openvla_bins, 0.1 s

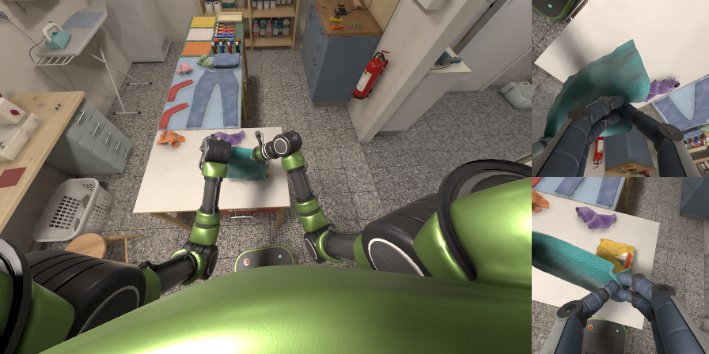R -22 -100 785, -11 -9 99, 92 -37 7, 0, tips 0 -10 145, 12 6 147, -12 3 145. L -179 -102 788, 13 9 99, -78 -60 16, 0, tips 0 10 145, 12 -3 146, -12 -5 146. Base. Head -9 63. Camera 1807, 0 -45 -89

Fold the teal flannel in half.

128 128 128 128 128 128 0 128 128 128 128 128 128 128 128 128 128 128 128 128 128 128 0 128 128 128 128 128 128 128 128 128 125 115 129 128 128
